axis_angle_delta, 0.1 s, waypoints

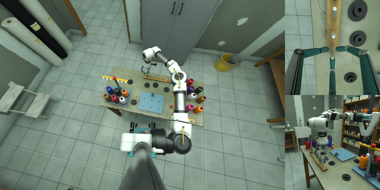R 700 -26 80, 0 0 -100, -79 61 0, 22, tips 0 -18 200, 15 9 200, -15 9 200. Base. Camera 78 -3 1033, 36 1 -93, 3 -100 0

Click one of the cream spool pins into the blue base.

position: 0.0 0.0 -2.0; rotation: 0.01 0.23 -0.97 0.2; thumb: 0.0 0.1 0.0; index: -0.2 -0.1 0.0; middle: 0.2 -0.1 0.0
base: 0.0 0.0 0.0
